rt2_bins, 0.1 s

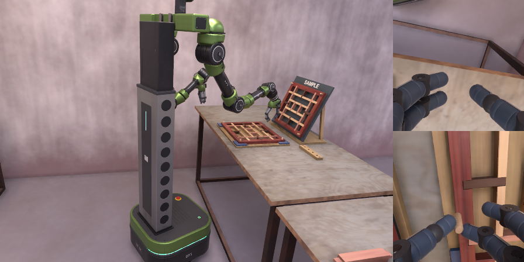R 707 -188 93, -2 4 -100, -92 39 3, 15, tips 0 -11 146, 12 34 147, -12 9 145. L 440 286 145, 14 3 -99, 28 96 7, 23, tips 0 21 145, 12 -20 147, -12 -19 146. Base. Camera -869 -1398 677, 57 75 -34, 81 -59 5

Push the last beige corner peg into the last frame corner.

0 135 150 127 127 128 138 254 128 128 128 128 128 128 128 128 128 128 128 128 128 128 128 208 128 128 128 128 128 128 128 128 128 128 128 128
